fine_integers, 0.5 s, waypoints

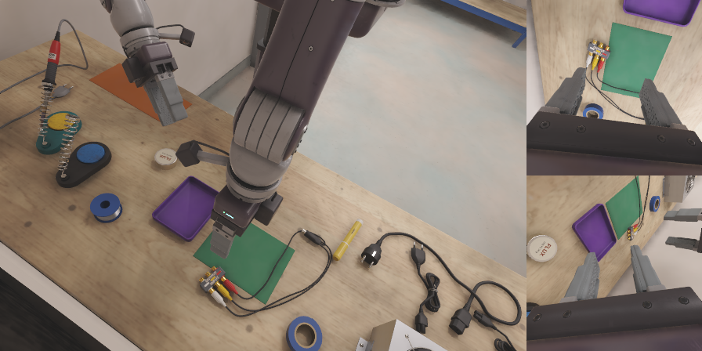R 429 -16 169, 29 69 -66, 12 66 74, 44. L 550 209 153, 8 -3 -100, -100 -2 -8, 74. Camera 749 288 588, -58 -17 -79, -50 85 18
42949,-1641,16945,3370,26632,11642,4405,54989,20876,15258,-22110,21771,-1158,7400

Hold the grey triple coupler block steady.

45249,1323,13078,-1084,24652,11266,4405,59188,20532,8371,-19544,23592,619,7400
